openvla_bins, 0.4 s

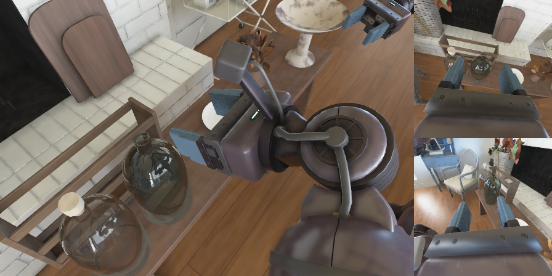R 361 -259 640, -84 49 -22, -54 -75 40, 54. L -5 -21 348, -73 -19 65, 59 -65 47, 70. Camera 839, -6 -61 -79

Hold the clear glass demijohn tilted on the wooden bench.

92 175 135 114 100 148 146 101 116 168 140 111 134 190
